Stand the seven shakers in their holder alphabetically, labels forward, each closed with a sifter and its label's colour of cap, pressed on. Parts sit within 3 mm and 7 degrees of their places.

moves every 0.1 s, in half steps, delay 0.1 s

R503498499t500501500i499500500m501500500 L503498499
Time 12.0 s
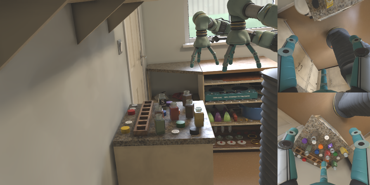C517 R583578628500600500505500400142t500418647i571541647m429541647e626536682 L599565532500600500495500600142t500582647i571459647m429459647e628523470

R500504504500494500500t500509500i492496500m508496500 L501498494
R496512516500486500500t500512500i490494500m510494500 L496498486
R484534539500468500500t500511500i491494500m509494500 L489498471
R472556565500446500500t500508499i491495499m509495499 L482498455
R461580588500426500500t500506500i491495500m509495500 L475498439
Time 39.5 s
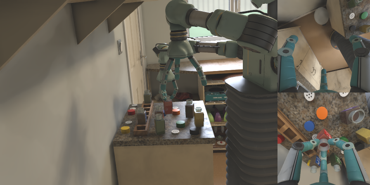C517 R522609594500600500530500405027t500479646i518511647m481511646e562552652 L532565485500600500495500600142t500582647i571459647m429459647e580523436

R365498478500522500500
R376516447502522501500
R403524435501518503500
R434522442501512503500
R468514463
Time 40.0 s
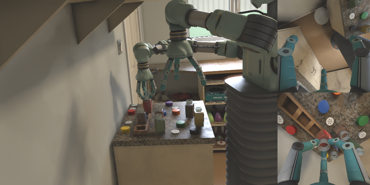C517 R496610588501600500515499401027t500479646i518511647m481511646e551552631 L531565485500600500495500600142t500582647i571459647m429459647e580523436

hold
hold
hold
hold
hold
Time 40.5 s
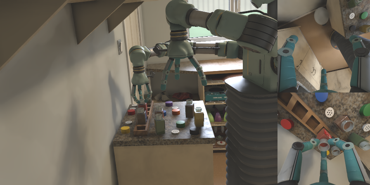C517 R493611585500600500514499401026t500479646i518511647m481511646e550553628 L532565485500600500495500600142t500582647i571459647m429459647e580523436

R503498499
R503502499502502501500
R504506500
R504508500
R503510502
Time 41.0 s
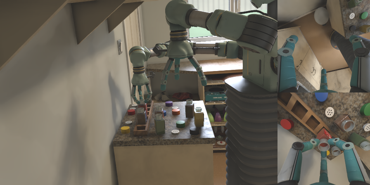C517 R493612585500600500513500401026t500479646i518511647m481511646e550554628 L532565485500600500495500600142t500582647i571459647m429459647e580523436

R502510501
R502512501
R503512499
R504512500
R504510500
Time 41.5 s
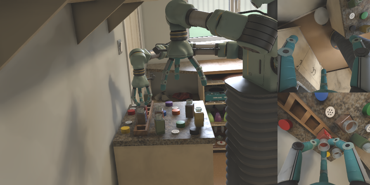C517 R493615585500600500513500401026t500479646i518511647m481511646e550556628 L532565485500600500495500600142t500582647i571459647m429459647e580523436

R503510502
R503510502
hold
R503502499
hold
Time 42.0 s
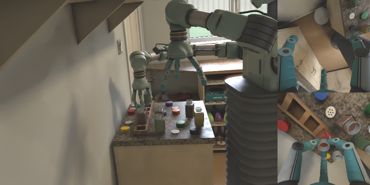C517 R493618585500600500513500401026t500479646i518511646m481511646e550557628 L532565485500600500495500600142t500582647i571459647m429459647e580523436

R503500499
hold
Rt500510496i487492493m512492494
Rt500504499i494497498m505497498
R504498500t500499500i500501500m500501500
R504496500t500498500i502501500m499501500
Rt500497500i503502500m498502500
